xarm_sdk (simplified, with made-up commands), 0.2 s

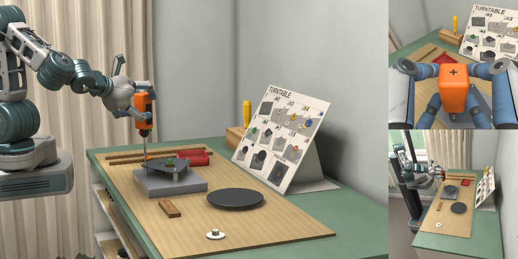R 378 -118 264, 75 50 -43, 14 -75 -64, 58, tips 0 -38 156, 39 0 157, 0 39 157, -37 0 157. Base. Camera -41 -1891 578, 30 93 -21, 95 -32 -2
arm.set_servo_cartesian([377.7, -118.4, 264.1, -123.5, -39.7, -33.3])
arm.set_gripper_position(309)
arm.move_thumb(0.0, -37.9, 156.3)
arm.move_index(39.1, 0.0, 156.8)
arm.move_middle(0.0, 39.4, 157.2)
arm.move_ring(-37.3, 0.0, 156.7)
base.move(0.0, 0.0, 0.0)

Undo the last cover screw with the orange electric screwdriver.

arm.set_servo_cartesian([376.9, -118.3, 257.0, -123.6, -39.6, -33.3])
arm.set_gripper_position(230)
arm.move_thumb(0.0, -19.3, 150.4)
arm.move_index(7.9, 1.0, 143.7)
arm.move_middle(2.0, 7.7, 144.1)
arm.move_ring(-7.7, 1.0, 143.9)
base.move(0.2, 0.0, 0.0)
